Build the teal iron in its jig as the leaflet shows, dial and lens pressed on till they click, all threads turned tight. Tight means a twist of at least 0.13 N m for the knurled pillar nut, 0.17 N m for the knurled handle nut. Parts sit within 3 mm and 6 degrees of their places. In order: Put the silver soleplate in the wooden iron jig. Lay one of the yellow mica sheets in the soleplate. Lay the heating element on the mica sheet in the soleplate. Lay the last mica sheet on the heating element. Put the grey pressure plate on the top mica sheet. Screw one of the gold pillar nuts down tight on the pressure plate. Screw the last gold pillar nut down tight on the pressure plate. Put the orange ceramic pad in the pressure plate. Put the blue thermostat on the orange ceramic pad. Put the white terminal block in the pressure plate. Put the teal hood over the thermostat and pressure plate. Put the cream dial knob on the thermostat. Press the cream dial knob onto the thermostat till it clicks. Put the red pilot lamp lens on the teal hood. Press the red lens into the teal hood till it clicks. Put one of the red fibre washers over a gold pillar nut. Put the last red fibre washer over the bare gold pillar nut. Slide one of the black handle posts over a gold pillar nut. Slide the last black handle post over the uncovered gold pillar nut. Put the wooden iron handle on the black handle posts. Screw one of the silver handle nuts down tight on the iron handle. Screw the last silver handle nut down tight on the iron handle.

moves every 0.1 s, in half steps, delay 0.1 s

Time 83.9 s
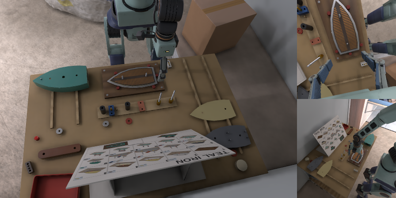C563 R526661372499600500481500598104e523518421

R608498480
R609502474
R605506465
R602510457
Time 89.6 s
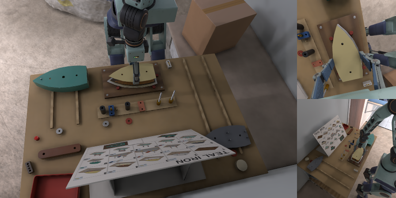C563 R498669371500600500481500598091e513521408

R502500500
hold
R500500500
hold
R500506500
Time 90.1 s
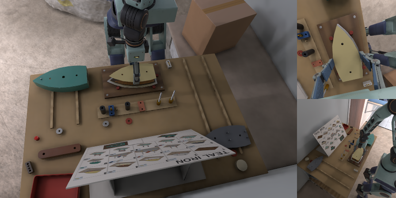C563 R498669371500600500481500598091e513521408

R500514502498498502500
R500520500
R500520500
R500522500
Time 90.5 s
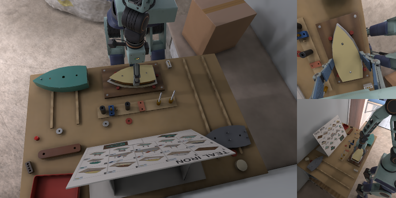C563 R499672371499600500480500598091e514522406

R500524500
R500516502
R500504500
hold
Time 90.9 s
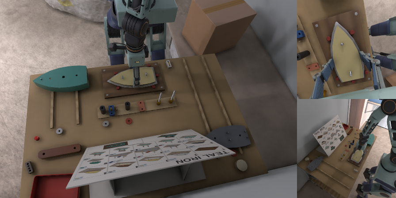C563 R499676371499600500480500598091e513524401

hold
R500500500500500500512
hold
hold
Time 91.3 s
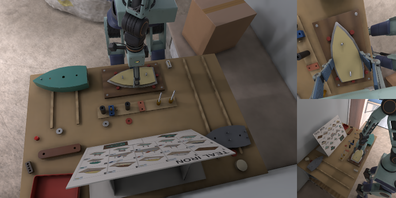C563 R499676371499600500480500598094e512524401

hold
R500498500
R500490500
R502476498
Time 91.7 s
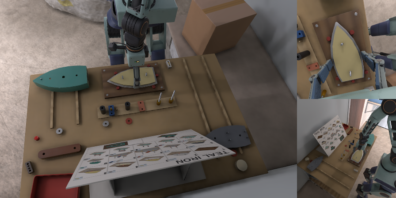C563 R499676371499600500480500598103e513524401

R515444491
R530416486
R552416475500502500500
R570430463
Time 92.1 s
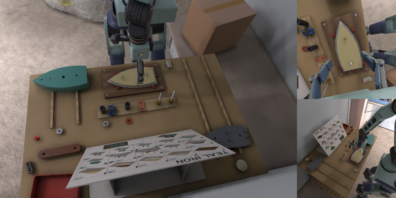C563 R503662369500600499480501598103e515519413

R584448452502502502500
R590466451
R596478448500502500500
R597486446500502498500
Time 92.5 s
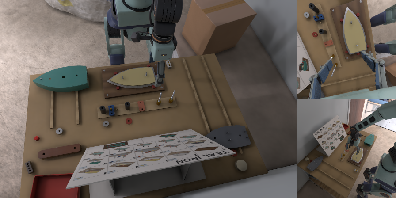C563 R522651359498600500482500598103e520517420

R597492444500502498500
R595498444500502498500
R593504445
R594508442498502498500
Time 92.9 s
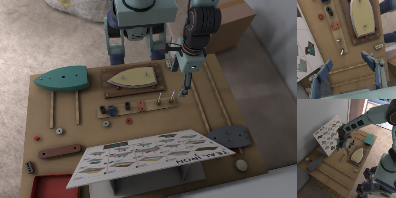C563 R543650347499600500484499599103e531523414

R594512440
R590516441500502498500e556550462
R589520437e555558458
R589524435e549562458
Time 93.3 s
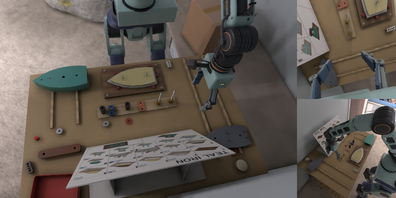C563 R563653334499600501485499599103e544533406

R585526434497502496500e542568455
R581530435
R578536429500502498500
R571542425500502498500
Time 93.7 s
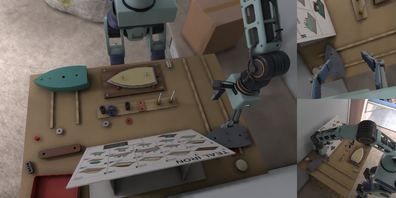C563 R583659320499600501486499599103e555549396

R558548421498502498500
R542550426
R522536455497502496500
R505518483
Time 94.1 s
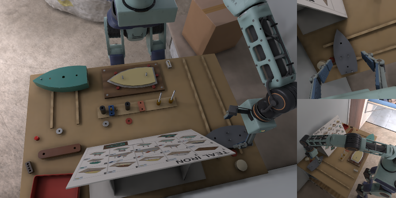C563 R594669305499600501487499599103e558574382

hold
hold
R500500498
R500500500500500500500
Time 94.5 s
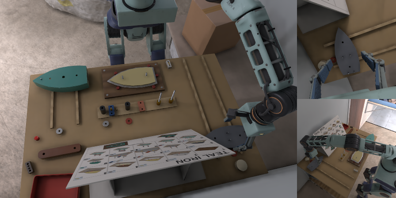C563 R594670304500600500488500599103e558576380

hold
hold
R498524498
R498546498
R498546498
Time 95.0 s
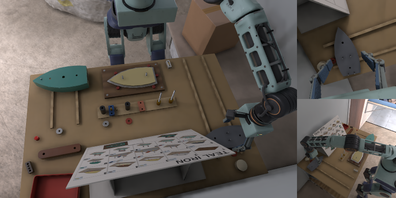C563 R594674304500600500488500599103e558577380

R500530500
R500514500
hold
hold
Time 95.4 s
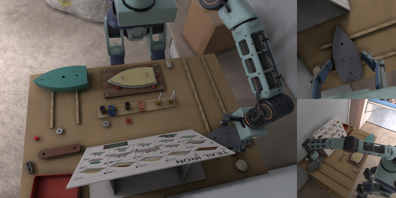C563 R594679304500600500488500599103e558581379

hold
R500500500500500500478
hold
hold
hold
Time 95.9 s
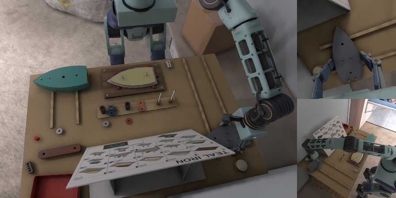C563 R594679304500600500488500599090e558581379

hold
hold
R500500500
hold
R500488500
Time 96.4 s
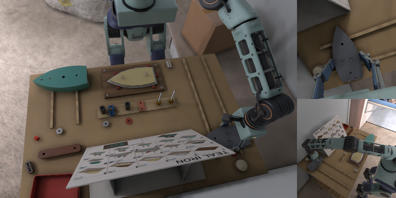C563 R594679304500600500488500599089e558581379

R500468500
R496444519
R484430554
R473426581500498500500
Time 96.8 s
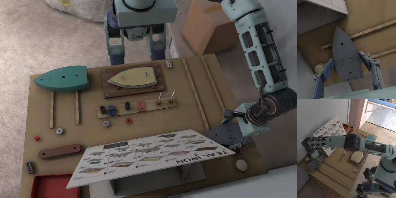C563 R593672307500600500488500599089e558576381

R461428589
R450438586500498502500
R441446581
R434452577502498502500
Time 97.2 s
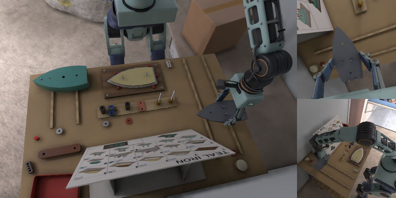C563 R584659326500600499487501599089e556550397

R425460574
R418466571502498500500
R413472566
R410476561502498502500
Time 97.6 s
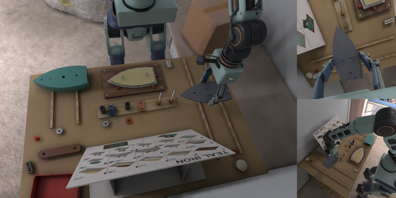C563 R567651342501600499485501599089e546532409

R406482558
R401490555502498502500
R402496548
R399500545
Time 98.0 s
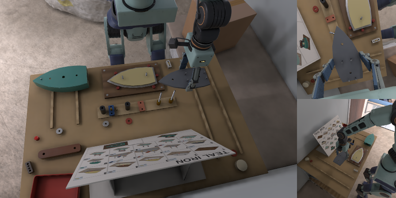C563 R546649354501600500483500599089e532522418

R397504545502498500500
R400510541
R399516537500498502500
R398524533
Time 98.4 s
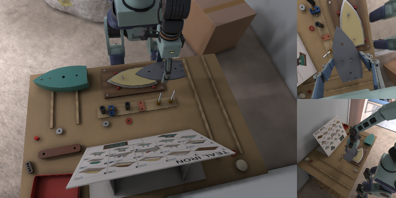C563 R523652364501600500482500598089e521517422

R398532531
R411546526
R429560520502498502500
R450556514
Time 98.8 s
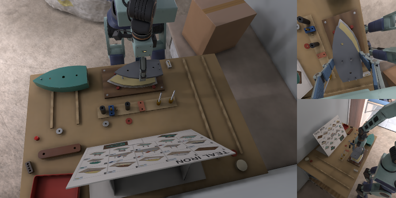C563 R503661370501600500481500598089e515517418

R478530504
R496508503
hold
hold
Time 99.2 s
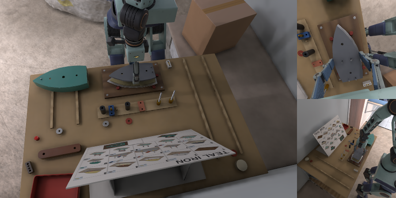C563 R498668371500600501481499598089e514521409

R500496500500500498500
hold
hold
R500502500
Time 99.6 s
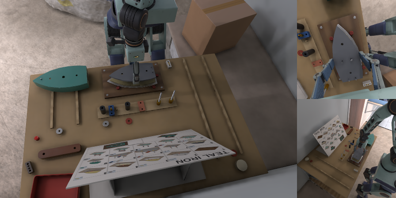C563 R498668371501600501481500598089e514521409

R500510500500500502500
R500516500
R500518500
R500520502
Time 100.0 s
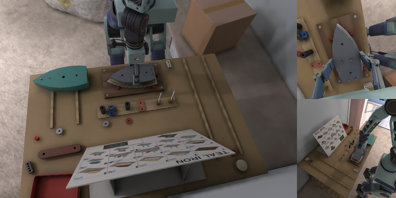C563 R498671371499600501480499598089e515522406

R500518500
R500510502
R500500500
hold
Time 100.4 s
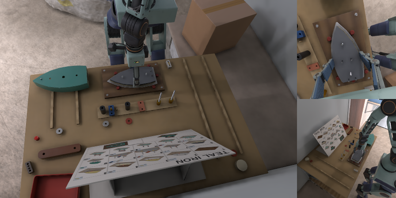C563 R498675371500600501480499598089e514524402

hold
R500502500500500500511
hold
hold
R500500502500500500500
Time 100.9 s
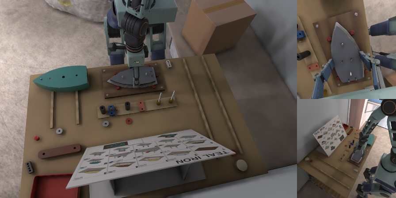C563 R498675371500600500481500598095e514525401

hold
hold
R500490500
R500472500
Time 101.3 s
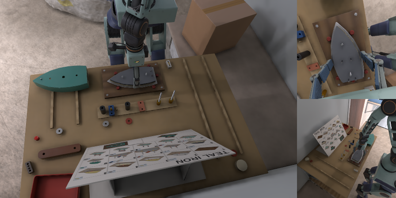C563 R498675371500600500481500598100e514524402

R511454492500480500500
R530444478500442500500
R548442466500418500500
R557448460500410500500
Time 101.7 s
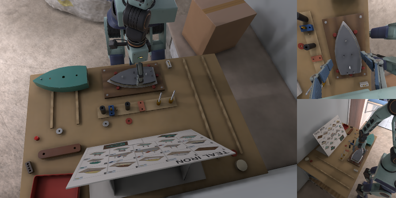C563 R501666369500600500461500592100e515520410

R561458457500410500500
R565462456500410500500
R568464454500408500460
R566466454500412498460e513504491
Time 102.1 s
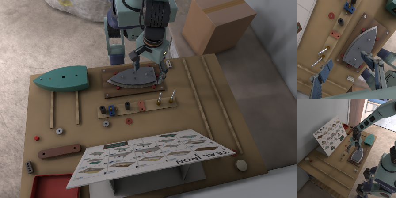C563 R515656360499600500411500545100e515518416

R568470454502412498460
R570474451500408498460
R564486454500410498460
R561500459500410500465
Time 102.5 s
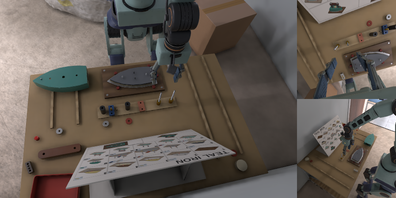C563 R530649349500600500403500478067e518519413

R545510469500430500500
R522512485498466498500
R502508498
hold
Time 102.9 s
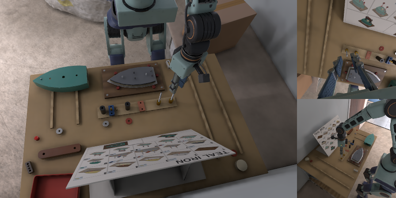C563 R539650343499600500425500434032e520523406

hold
hold
R498528502
R496556501
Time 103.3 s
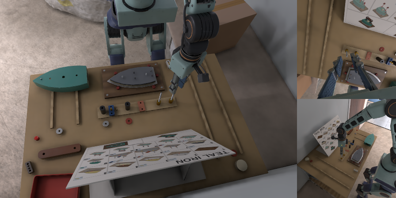C563 R539651343500600500425500434032e520523406

R496568501
R498566500500500500500
R500566500
R500562500
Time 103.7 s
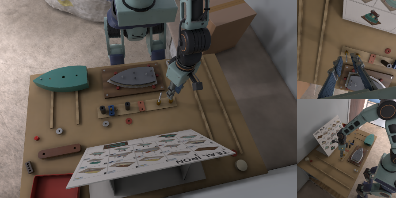C563 R539664343500600500425500434032e523528399

R500550500
R500538500
R500520500
hold
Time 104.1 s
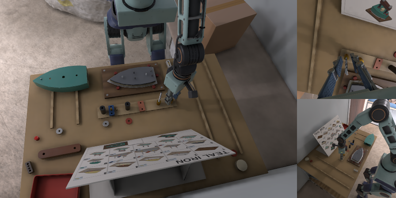C563 R539676343500600500425500434032e525534392

hold
hold
hold
R500500500500500500477
hold
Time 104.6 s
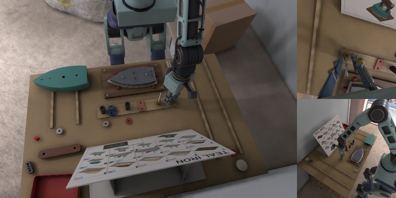C563 R539676343500600500425500434032e525534391

hold
hold
hold
hold
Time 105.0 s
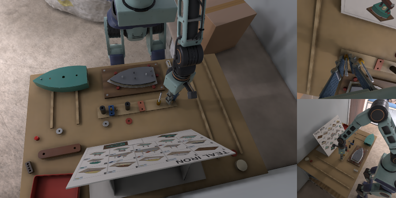C563 R539676343500600500425500434017e525534391

hold
hold
R500490500
R500474500
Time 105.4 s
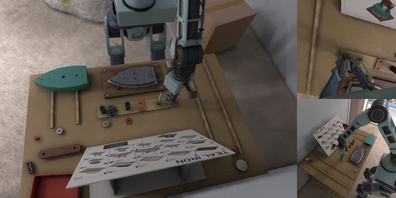C563 R539676343500600500425500434016e525534391

R495460517500476500500
R487454546500432500500
R476454564500402500500
R467456568502394500500
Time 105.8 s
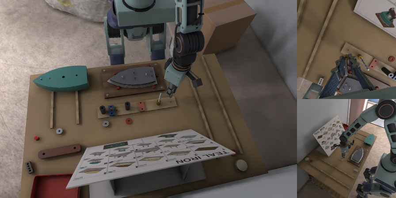C563 R537668350500600499451500413016e520528397

R458462566502394500500
R449468563502392500500e455468558
R442478559500394500500
R437486553500392500500
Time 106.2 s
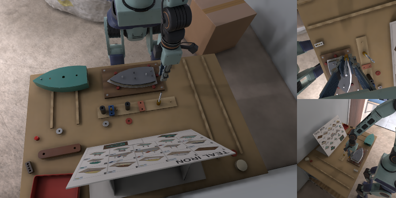C563 R527660364501600500530500405016e508519410

R434502546500392500500
R442522534500394502500
R460528522500416502500
R482520510500458500500
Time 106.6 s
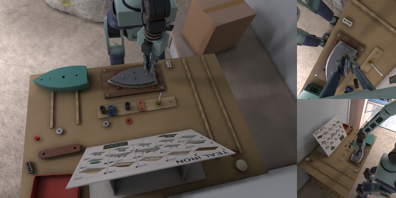C563 R513662373501600500589500454016e500517417

R496510501
hold
hold
hold
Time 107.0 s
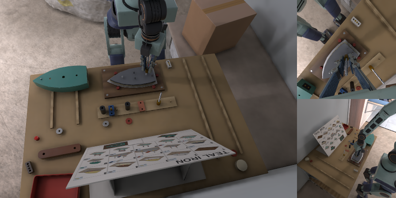C563 R512664374501600500593499464016e499517414

R498506498500500502500
R498514498
R498516498
R498514500
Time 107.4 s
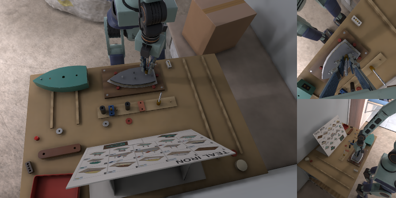C563 R512666373500600501593500464016e499518413

R500514502
R500516500
hold
R500502500
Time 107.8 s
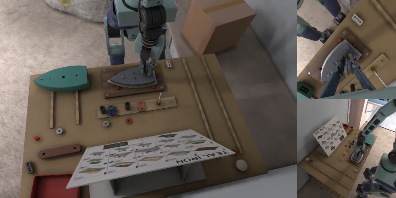C563 R512669373500600501593500464016e499520409

hold
hold
R500502500500548500500
R498504500498598500500
R498504500498614500500
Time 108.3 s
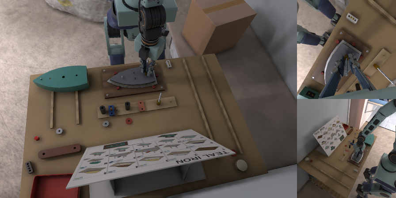C563 R512669373500600500582500442016e500520409

R498504500500616500500
R498504500502616500500
R498504500500616500500
R498504500500616502500
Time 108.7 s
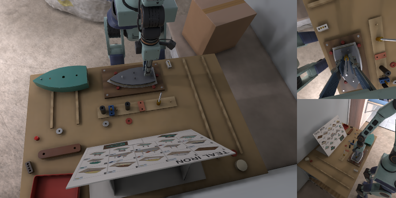C563 R512669374500600500508500400016e505519410

R498504500502616502500
R498504500500616500500
R498504500500614500500
R498504498502614500500
